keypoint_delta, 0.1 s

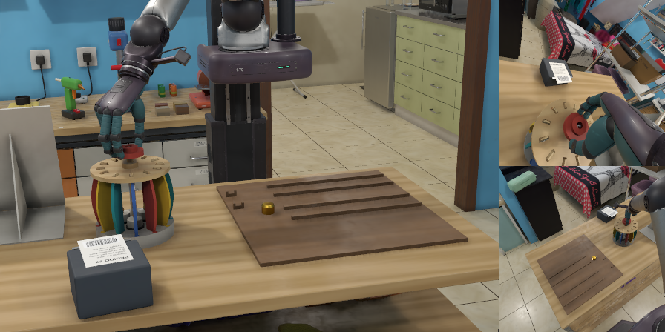R -248 378 1324, 1 100 -1, -52 0 -85, 46, tips 15 14 125, 24 75 126, 6 74 125, -10 42 56, -22 42 51. Base. Camera 561, -1 30 95, 100 3 0

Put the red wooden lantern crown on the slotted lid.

R500508500491500488507500513t501512499i499493499m500496499r500500500l500500500
